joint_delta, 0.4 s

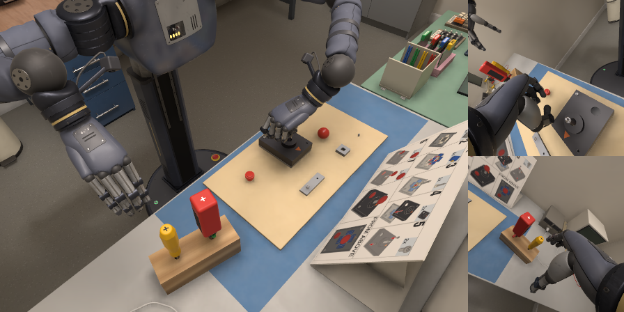R joints 82 95 -65 130 -100 72 -143, 419 -380 1111, 0 0 -100, 100 0 0, 96, tips 15 -12 123, 21 106 124, 4 106 125, -13 107 122, -28 104 102. L joints 81 30 -93 90 122 -62 -67, 462 13 958, -6 -9 -99, 42 90 -10, 9, tips 17 -30 106, 18 -64 108, 6 -43 74, -10 -40 66, -21 -39 59. Torso joints 725. Base. Camera 819 -462 1585, -48 42 -77, 70 71 -5

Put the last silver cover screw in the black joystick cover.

R501499501499501501499500 L503404509281532471448499t500500499i500500500m500500500r500500500l500500500 T499 B500500500
